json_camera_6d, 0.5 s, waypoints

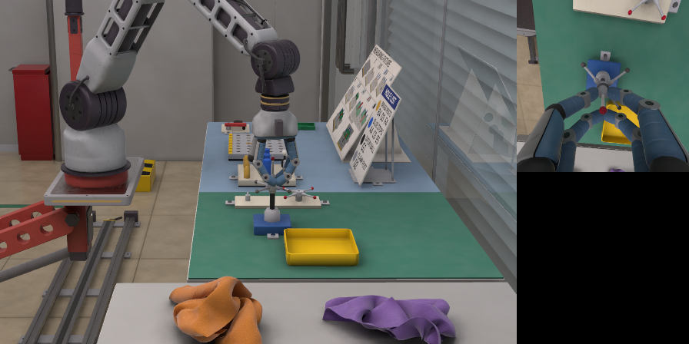R 33 12 1810, -1 96 29, 98 -4 17, 9, tips 19 -12 146, 18 13 146, -18 6 144, -18 -5 144. Camera 1534, 1 -96 -29
{"arm": {"position": [0.033, 0.012, 1.810], "rotation": [-0.175, -0.283, 0.943, 0.985, -0.044, 0.170], "gripper": 0.009, "thumb": [0.019, -0.012, 0.146], "index": [0.018, 0.013, 0.146], "middle": [-0.018, 0.006, 0.144], "ring": [-0.018, -0.005, 0.144]}}

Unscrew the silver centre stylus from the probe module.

{"arm": {"position": [0.048, 0.008, 1.824], "rotation": [-0.982, -0.060, 0.177, 0.187, -0.278, 0.942], "gripper": 0.000, "thumb": [0.019, 0.000, 0.140], "index": [0.018, -0.006, 0.137], "middle": [-0.018, -0.006, 0.138], "ring": [-0.018, 0.008, 0.137]}}
